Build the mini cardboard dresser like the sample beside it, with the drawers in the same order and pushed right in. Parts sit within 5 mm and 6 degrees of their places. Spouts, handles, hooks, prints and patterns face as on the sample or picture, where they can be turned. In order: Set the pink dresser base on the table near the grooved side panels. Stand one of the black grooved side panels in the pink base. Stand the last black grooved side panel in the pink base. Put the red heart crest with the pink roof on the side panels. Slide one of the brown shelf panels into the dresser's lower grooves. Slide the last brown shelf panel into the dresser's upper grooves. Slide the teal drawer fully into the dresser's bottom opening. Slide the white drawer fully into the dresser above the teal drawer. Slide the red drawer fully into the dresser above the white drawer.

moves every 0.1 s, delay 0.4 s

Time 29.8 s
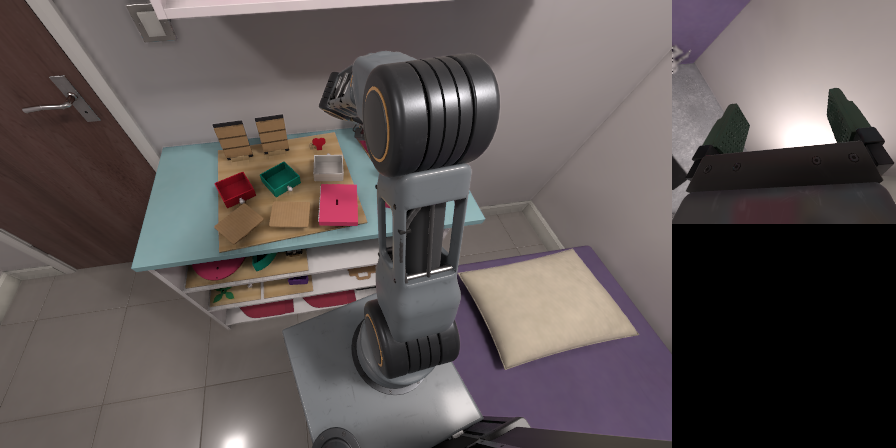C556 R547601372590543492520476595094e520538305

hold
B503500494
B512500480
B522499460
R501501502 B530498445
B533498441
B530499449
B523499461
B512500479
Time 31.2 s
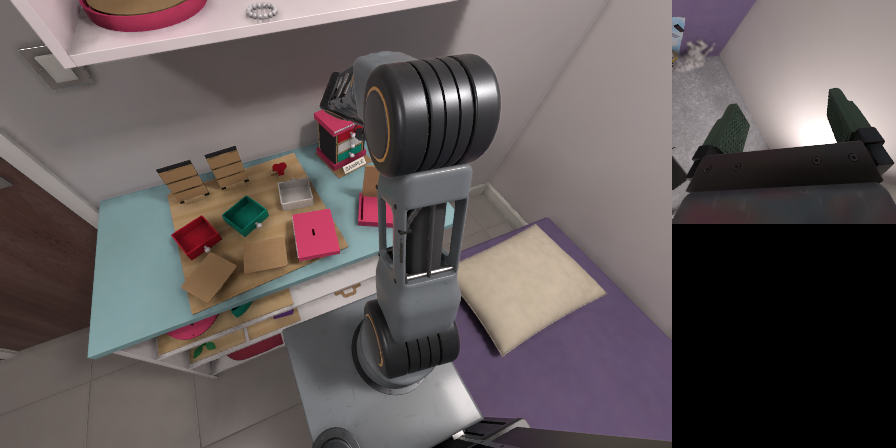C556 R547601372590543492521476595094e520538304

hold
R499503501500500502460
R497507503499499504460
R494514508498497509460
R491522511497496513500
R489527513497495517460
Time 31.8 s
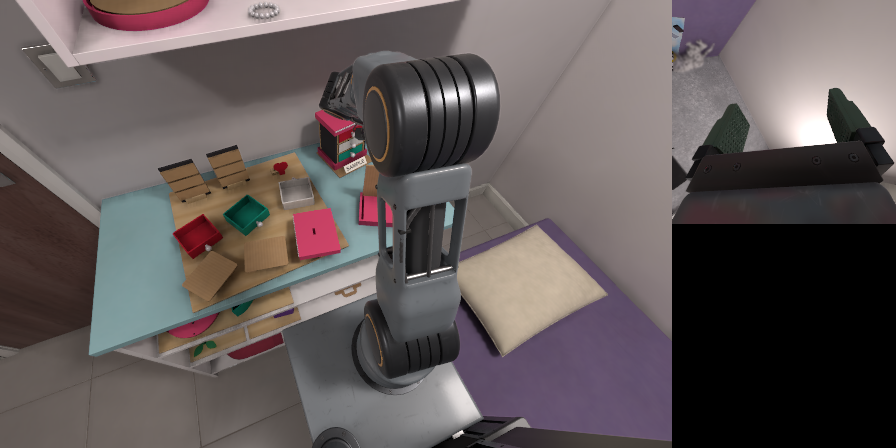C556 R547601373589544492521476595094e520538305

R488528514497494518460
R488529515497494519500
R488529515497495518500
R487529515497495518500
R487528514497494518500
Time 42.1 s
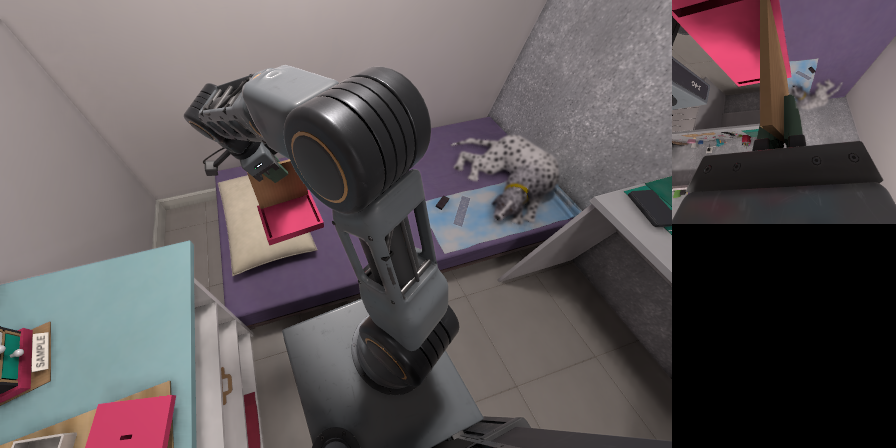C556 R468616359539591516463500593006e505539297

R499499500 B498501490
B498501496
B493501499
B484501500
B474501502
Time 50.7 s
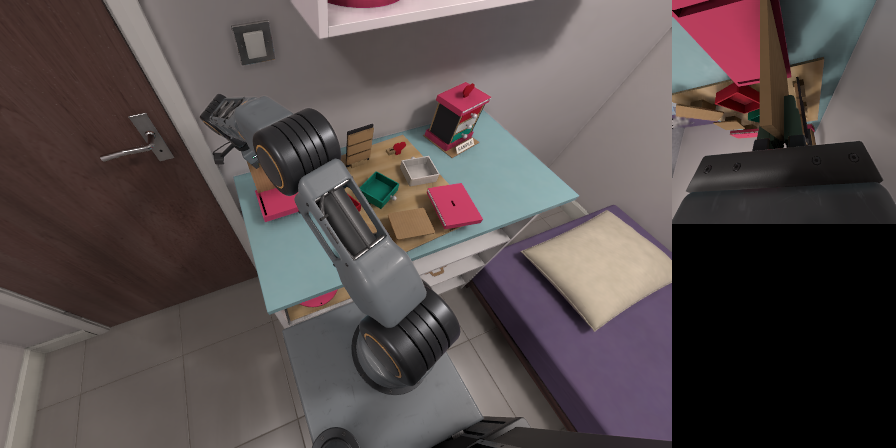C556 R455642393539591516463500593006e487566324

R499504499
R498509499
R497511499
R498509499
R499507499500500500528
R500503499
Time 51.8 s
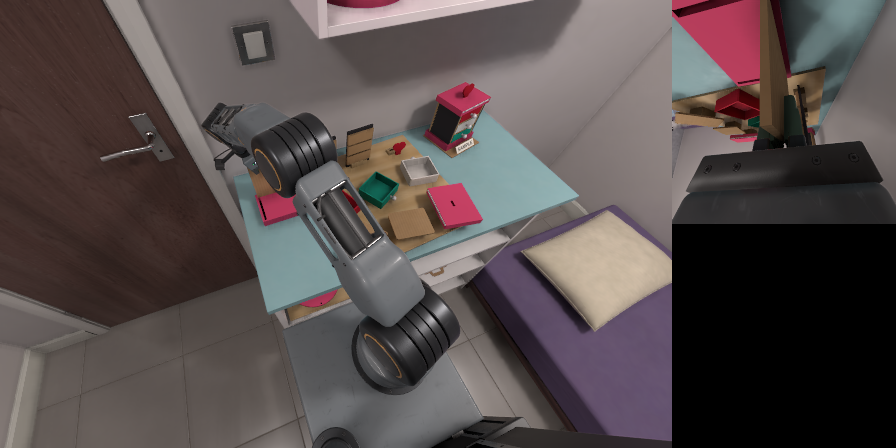C556 R454647393539591515463500593011e485569325

hold
R497492498500501500506
R494483497500502500500
R493472495502508501500
R496466495503516501500
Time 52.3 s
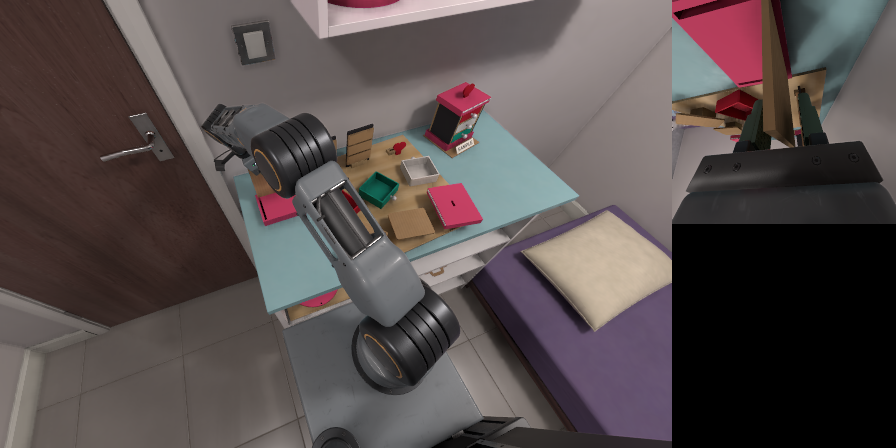C556 R454647392539591516463500593034e485569325

R503470496505525502500
R511480499506531503500
R515488502507534503500
R516491505507535503500
R516494507507535503500
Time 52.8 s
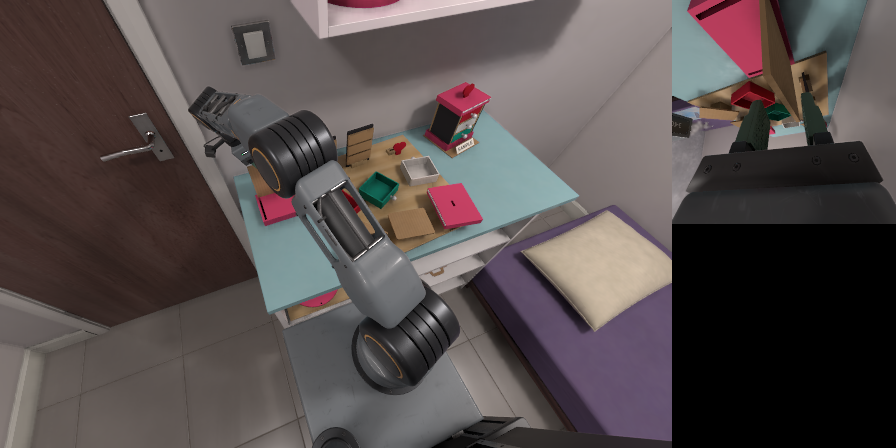C556 R452634390540591511484495599040e486566323

R517496509507535503500
R518498511507535503500
R519500513507535503500
R520502515507535503500
R521502516508535503500
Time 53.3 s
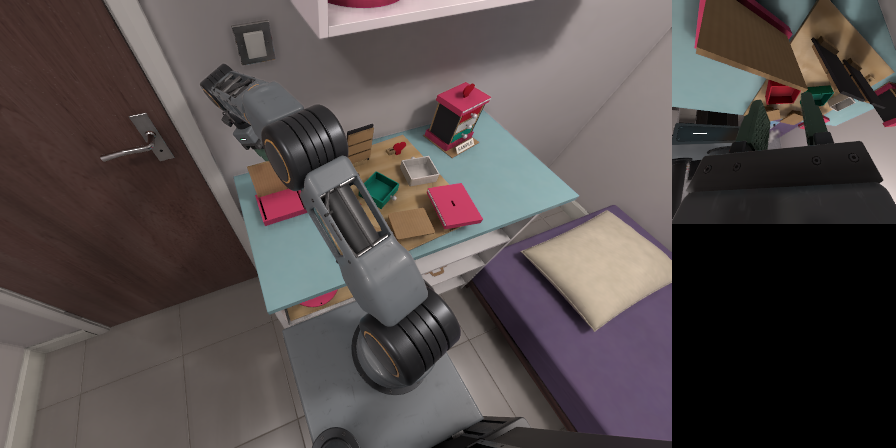C556 R461629394537593496552483584040e490566327

R523504516508535503500
R524504518507534504500
R526505519507534504500
R528505520507535503500
R530505520507535503500
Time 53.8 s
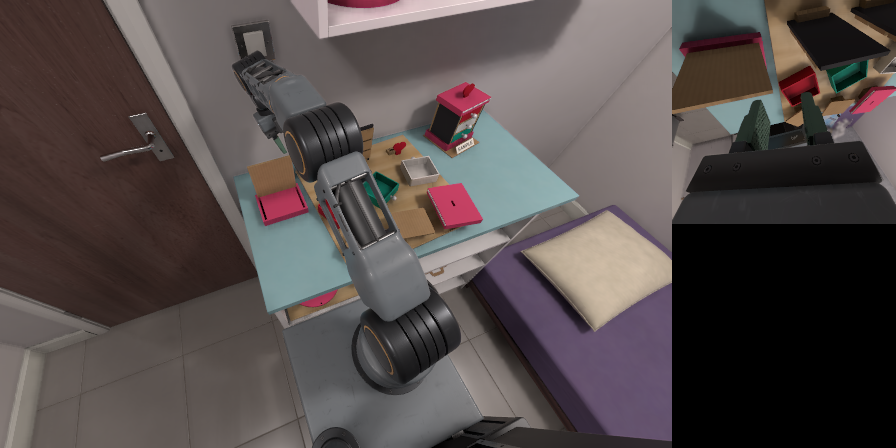C556 R471630401528595489590479539040e497569333

R532505521508535503500
R535504520508534503500
R537502520507535503500
R540501521507535503500
R542500521507534503500
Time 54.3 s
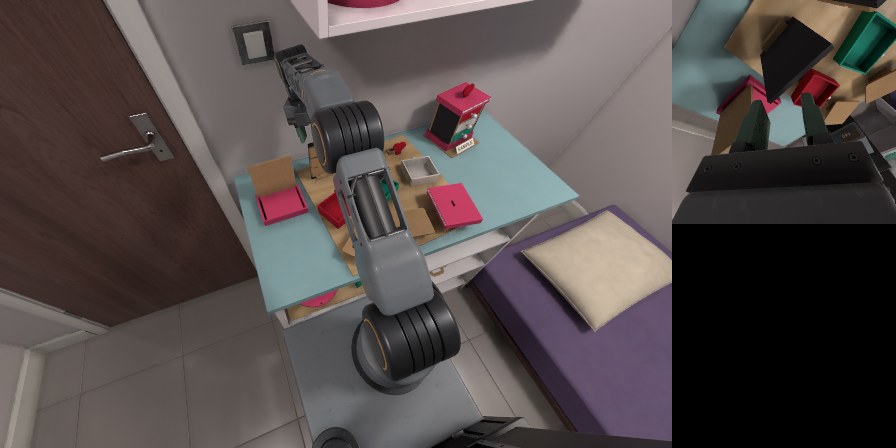C556 R488633413512599488594484469040e506571338

R544498519508533503500
R542497516507530503500
R531497511505522502500
R518498507503512501500
R507499503501505500500
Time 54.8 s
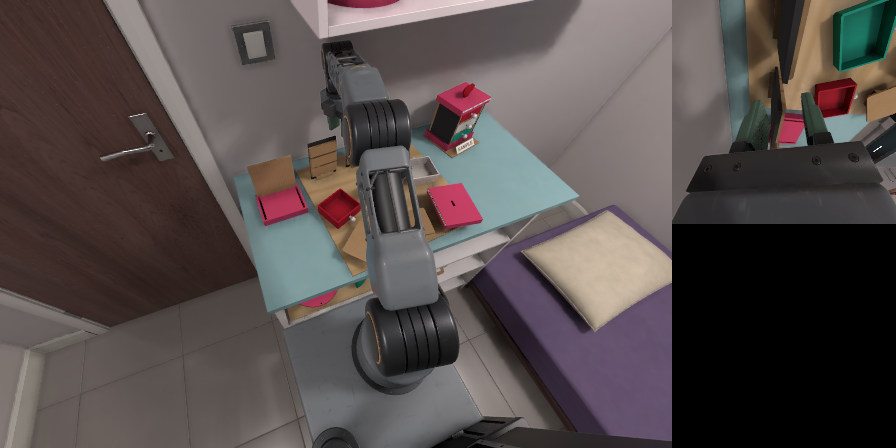C556 R507633422503600496562495422040e518571342

hold
hold
hold
R500501501
R500502502
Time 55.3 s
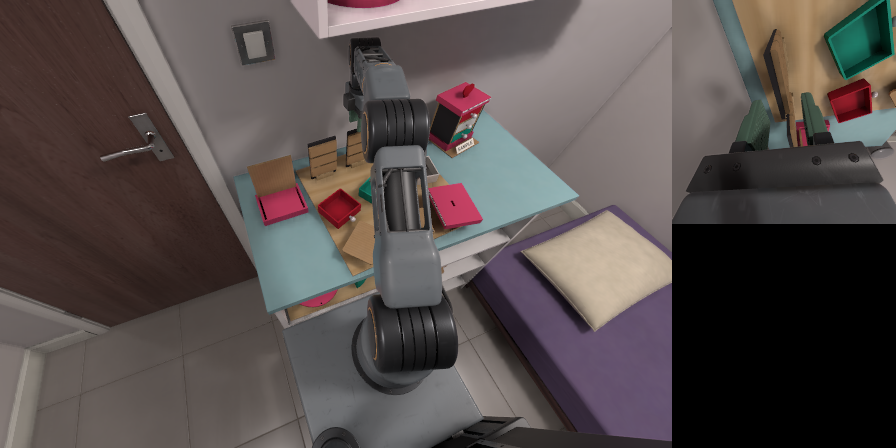C556 R517632426500600500543500410040e523572342

R500507502
R500513502
R500520501
R500524501500500500482
R500524500
R500522500
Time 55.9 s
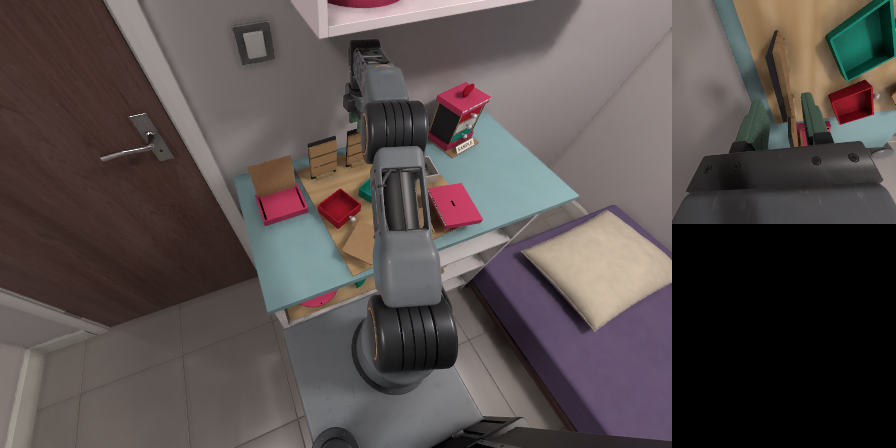C556 R516636427500600500543500410040e523573343

R500516500
R500509500
hold
hold
R500500500500499500487
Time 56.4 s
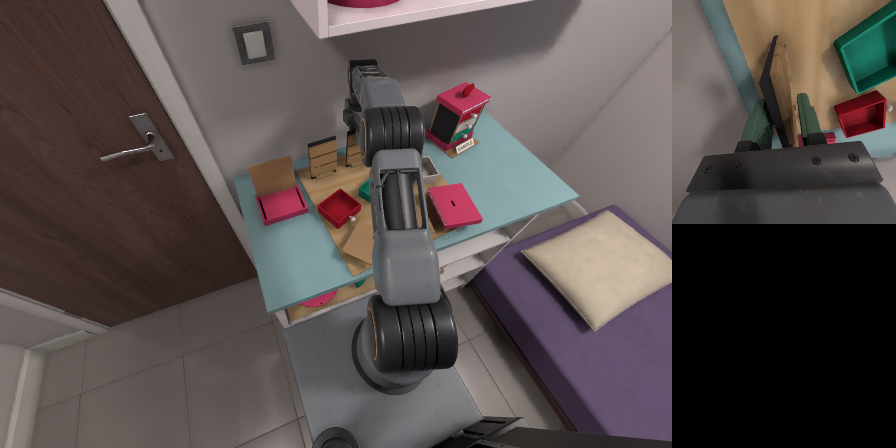C556 R516647427500600500543500410022e523577345

hold
hold
hold
R500499500500501500496
R500491499
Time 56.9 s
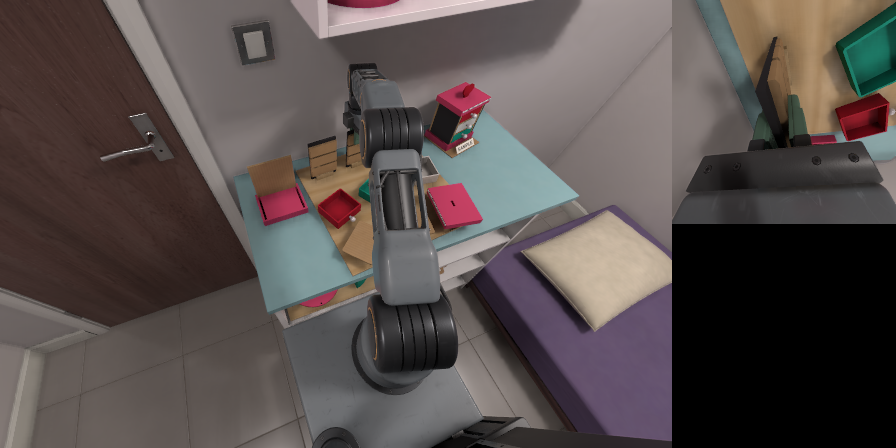C556 R516648427500600500544500410012e523577345

R500483497500499500500
R500481488500497500500
R499485477500495500500
R497487464500492500500
R494489455500489500500
R491489449499487500500
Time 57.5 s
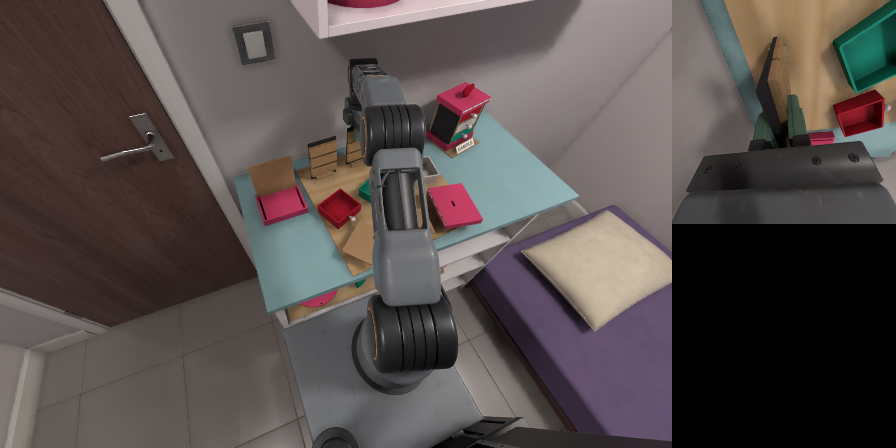C556 R516642423500600500546500411012e523572342

R488489448499486500500
R484489449499485500500
R480489450499484500500
R475489453499482500500
R470490457499481500500
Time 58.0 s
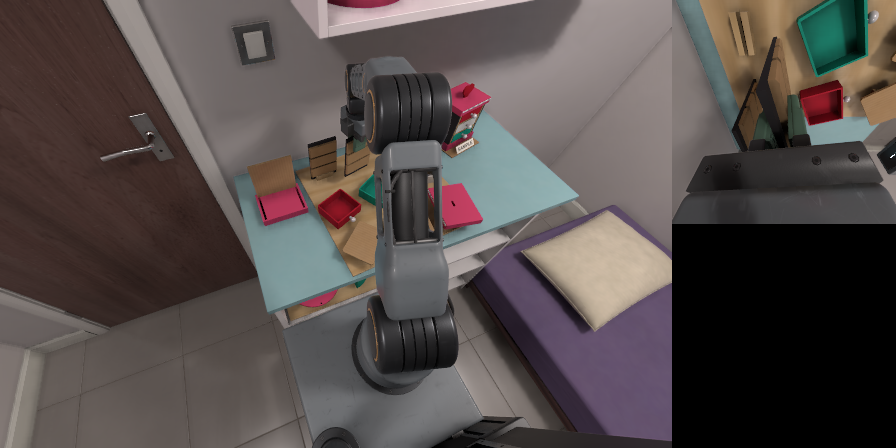C556 R513636402500600501562500421012e522551325

R467492463499481500500
R464494469499481500500
R462496475500480500500
R460497480500480500500
R459500485499481500500
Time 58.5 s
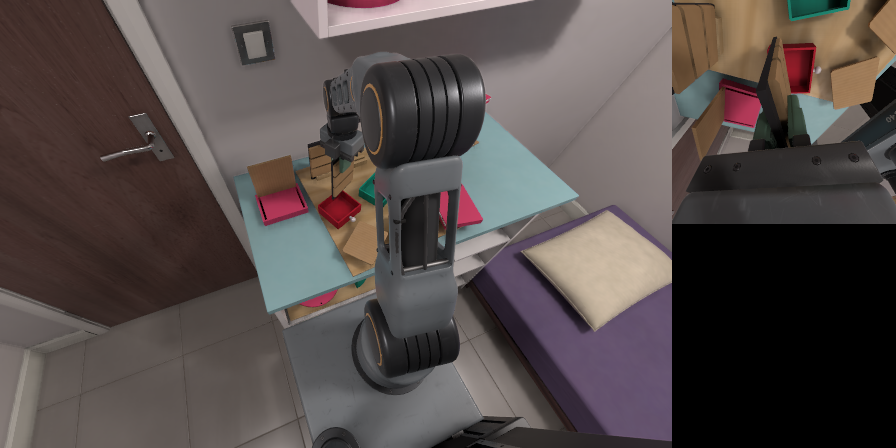C556 R498631376500600500585500448012e519539307

R459501490499481501500
R459504493500481501500
R459505495500481500500
R460507498500481500500
R462510500500481500500
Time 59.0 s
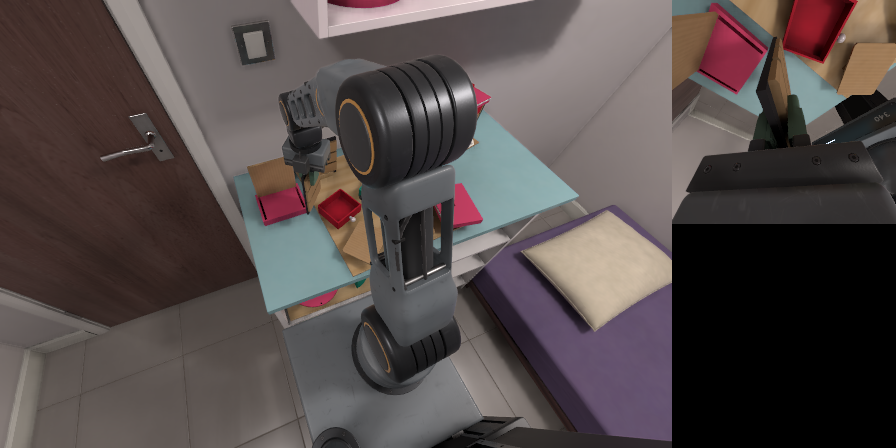C556 R479630368501600500597499478012e513538302

R464512501500481501500
R466513502500481501500
R470515502500482500500
R475515502500483500500
R484511501500488500500
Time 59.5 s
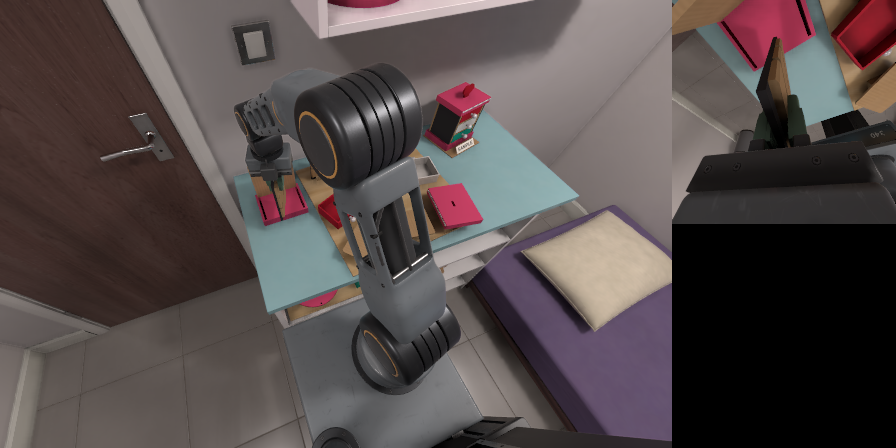C556 R459635366501600500599499513012e503543307

R492506501500494501500
R497502500500498501500
R499501500500499500500
R500500500
hold
